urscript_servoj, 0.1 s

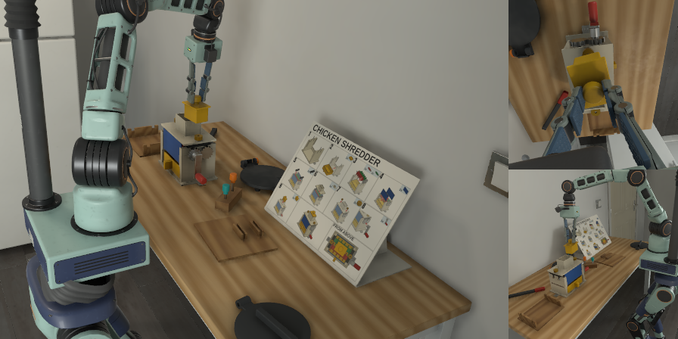R joints -61 28 -33 78 24 76 107, 436 377 288, -3 16 -99, -99 -15 0, 28. Torso joints 380. Base. Camera -274 -1111 827, 48 76 -43, 86 -50 7
servoj([-1.0619, 0.4810, -0.5734, 1.3620, 0.4232, 1.3232, 1.8724])
rq_move(203)
set_torso([0.380])
set_base([0.000, 0.000, 0.0000])

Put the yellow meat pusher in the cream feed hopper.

servoj([-1.0960, 0.5589, -0.5704, 1.2467, 0.4515, 1.3289, 2.0433])
rq_move(255)
